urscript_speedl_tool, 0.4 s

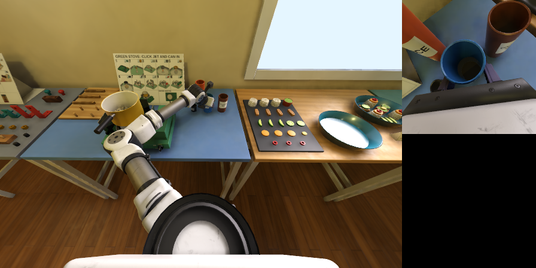R 43 513 667, 29 74 60, 90 0 -44, 55. Base. Head 0 50. Camera 568, 0 77 64, 100 0 0

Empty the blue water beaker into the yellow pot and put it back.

speedl(in_tool([0.040, -0.066, -0.213, 0.15, -0.05, -0.42]), a=5)
rq_move(142)
set_base([0.000, 0.000, 0.000])
set_head([0.00, 0.00])
